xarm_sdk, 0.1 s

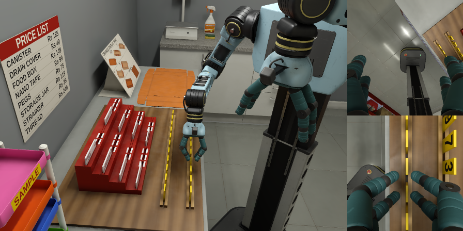R 354 -195 97, 30 26 -92, 65 -76 0, 16, tips 19 -16 131, 19 16 131, -19 16 131, -19 -16 131. L 538 134 491, 0 0 -100, 0 -100 0, 112, tips 19 66 131, 19 -66 131, -19 -66 131, -19 66 131. Base. Camera 1027 304 774, -64 -57 -51, -68 73 4
right.set_servo_cartesian([353.9, -194.8, 97.0, -179.7, -23.3, 40.3])
right.set_gripper_position(124)
right.move_thumb(18.6, -16.4, 131.3)
right.move_index(18.6, 16.2, 131.2)
right.move_middle(-18.6, 16.2, 131.2)
right.move_ring(-18.6, -16.1, 131.2)
left.set_servo_cartesian([538.5, 133.8, 491.5, -179.9, 0.1, 0.0])
left.set_gripper_position(850)
left.move_thumb(18.6, 66.1, 131.0)
left.move_index(18.6, -66.1, 131.1)
left.move_middle(-18.6, -66.1, 131.0)
left.move_ring(-18.6, 66.1, 131.0)
base.move(0.0, 0.0, 0.0)

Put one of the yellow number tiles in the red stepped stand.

right.set_servo_cartesian([353.3, -195.8, 96.7, -180.1, -23.1, 40.3])
right.set_gripper_position(123)
right.move_thumb(18.6, -16.3, 130.8)
right.move_index(18.6, 15.9, 131.4)
right.move_middle(-18.6, 15.9, 131.4)
right.move_ring(-18.6, -15.9, 131.4)
left.set_servo_cartesian([538.6, 134.4, 491.5, -179.9, 0.1, 0.0])
base.move(-0.2, 0.0, 0.0)
